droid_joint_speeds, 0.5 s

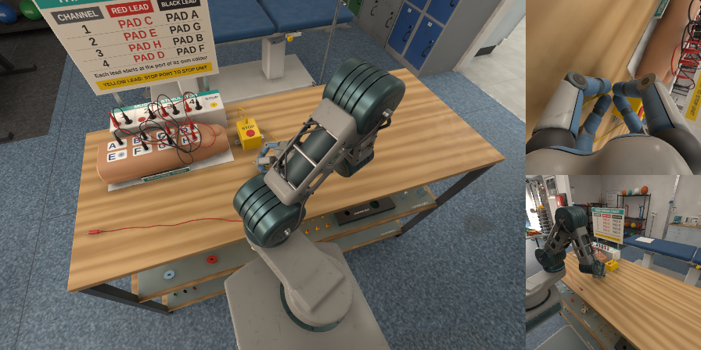R joints -21 93 36 136 -52 28 -57, 489 -10 860, 54 59 -60, 81 -17 57, 10, tips 0 -17 156, 11 0 153, 0 12 153, -17 0 156. Torso joints 565. Base. Head -18 56. Camera 8 141 1525, 53 -17 -83, -31 -95 0

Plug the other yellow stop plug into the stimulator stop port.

[0.00, 0.00, -0.07, 0.02, -0.02, 0.03, 0.04, 0.92, 0.000, -0.004, 0.004, 0.006, 0.000, 0.002, 0.000, 0.006, 0.002, -0.006, 0.000, 0.002, 0.000, 0.000, 0.000, 0.000, 0.00, 0.00]
